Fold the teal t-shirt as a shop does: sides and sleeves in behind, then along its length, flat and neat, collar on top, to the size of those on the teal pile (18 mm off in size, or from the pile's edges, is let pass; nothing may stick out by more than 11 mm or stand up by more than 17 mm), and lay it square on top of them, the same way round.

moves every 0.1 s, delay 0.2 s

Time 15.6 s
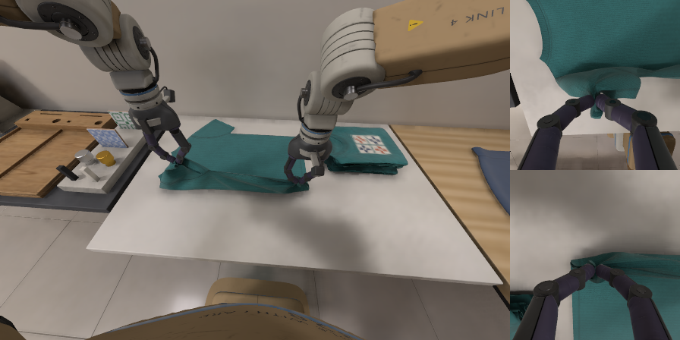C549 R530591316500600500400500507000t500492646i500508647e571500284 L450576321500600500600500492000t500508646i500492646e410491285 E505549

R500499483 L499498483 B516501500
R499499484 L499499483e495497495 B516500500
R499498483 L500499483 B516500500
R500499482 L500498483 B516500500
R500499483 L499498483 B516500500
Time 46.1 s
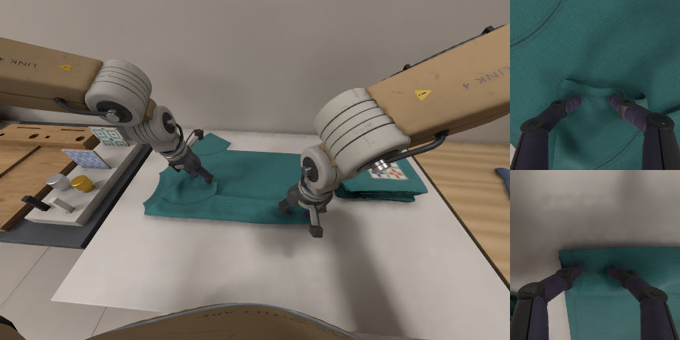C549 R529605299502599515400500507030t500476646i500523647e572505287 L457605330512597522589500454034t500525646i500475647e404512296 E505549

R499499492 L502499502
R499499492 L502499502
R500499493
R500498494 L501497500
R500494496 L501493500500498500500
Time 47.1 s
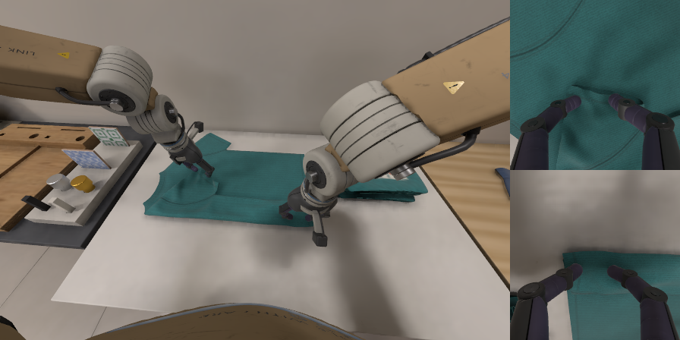C549 R528600295501599515400500507030t500476646i500523647e572502286 L458600333510597522591500459034t500525646i500475647e406510296 E505549

R502486508 L500485506500495500500
R502489506 L500489505500496500500
R501493503 L500493502
hold
hold
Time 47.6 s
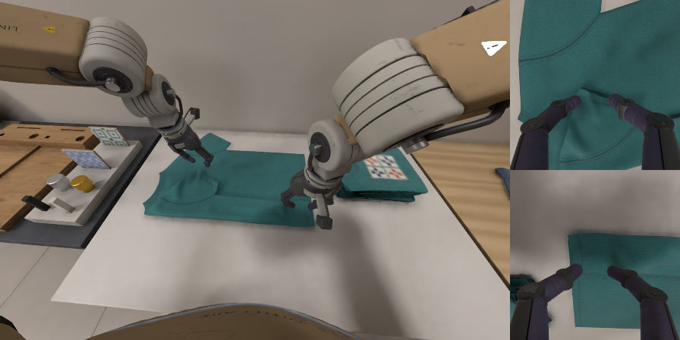C549 R529593299501599514400500507030t500476646i500523647e575497283 L457593336508597523595500468034t500525646i500475647e407506295 E505549

hold
R502498507501497501500 L500498505502498500500t500504500i500497500
R504497515502493501500 L500497512503495500500
R505497520502491501500 L500497516503494500500t500503500
R505497522502490501500 L499497519503493500500e510499503
R505497524503489501500 L499497521504492500500
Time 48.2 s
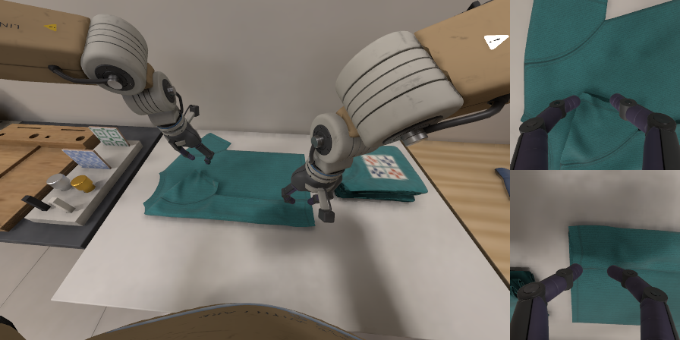C549 R530593303500599516400500502030t500476646i500523647e577497283 L457592339507596525596500471038t500528646i500473647e408506295 E505549

R506497527504488501500 L499497523505492500500
R507497529504487501500e507503501 L499498524505492500500
R508498531503486501500e506503501 L499498525505491500500
R508498533504485501500 L499499526505490500500
R508499533504485501500 L499500527506490500500
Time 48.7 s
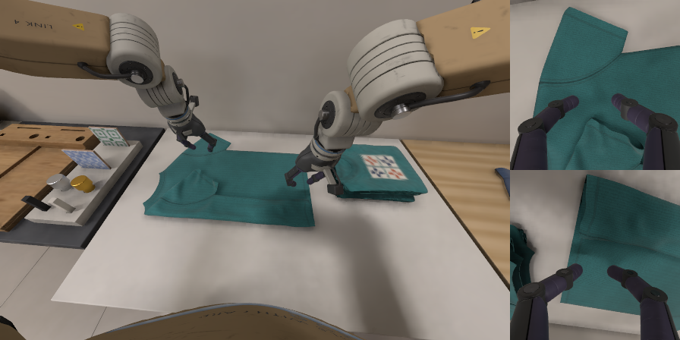C549 R532592317494598520402498480030t500476646i500523647e581499283 L456592351503594533599502485040t500529646i500472647e413507297 E505549

R507500533504485501500 L499501527506490499500
R507501532504485501500 L499501527506490499500
R508502532504485501500 L499503526505490500500
R508503531504486501500 L500504525505491500500
R507505528504487501500 L500505523506492500500
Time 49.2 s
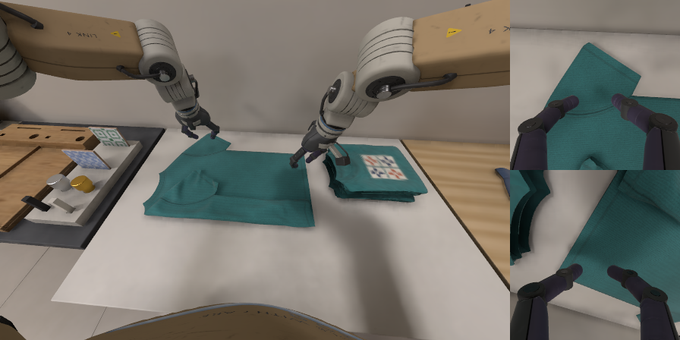C549 R536592336487597522411498454030t500476646i500523647e583503285 L455593367497591541600501504040t500529646i500472647e421511300 E505549

R506507527504488501500 L500507522505492500500
R506510524503492501500 L499509519503495500500
R505512519e493523510 L500510515502498500500
R503513513e494526510 L500511510
R502514507e494519507 L499511505
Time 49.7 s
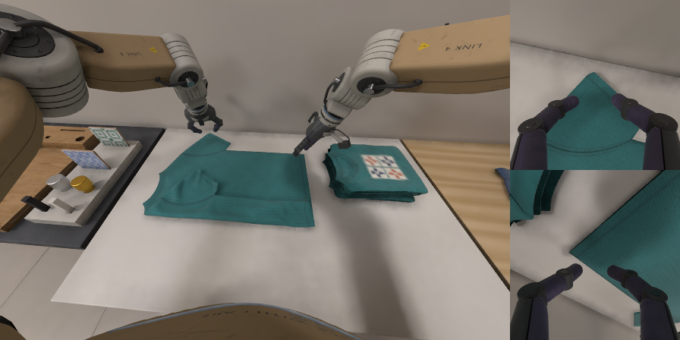C549 R539596352480595523424500435030t500476646i500523647e581510288 L455597380491588546598500519040t500529646i500472647e432519303 E505549

R501508502e494510504 L500506501
hold
hold
hold
L499499498
